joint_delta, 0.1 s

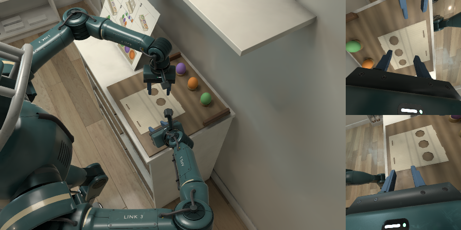R joints 94 34 -120 100 -40 23 -66, 444 4 88, 0 77 -64, 100 0 0, 41. L joints 94 25 -93 82 -84 91 -63, 508 97 162, -5 0 -100, -86 51 4, 58. Torso joints 379. Base. Camera 205 -461 984, 30 45 -84, 85 -52 2

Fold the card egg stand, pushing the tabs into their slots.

R498496500499499497501500 L474487490408486476552500 B500500500
